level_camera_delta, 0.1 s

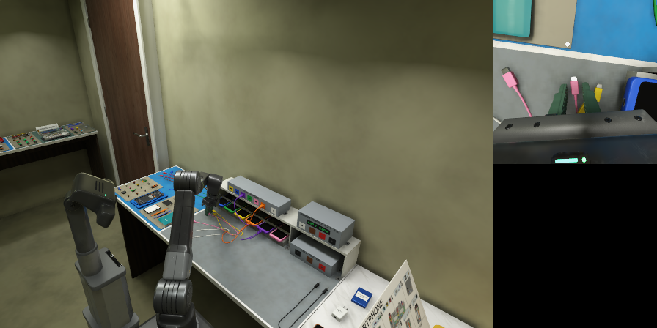R -206 998 1457, -22 97 14, 53 0 85, 24. Base. Camera 1013, 0 43 90, 100 -1 0

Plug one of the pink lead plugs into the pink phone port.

R500500500500500500476 B500500500
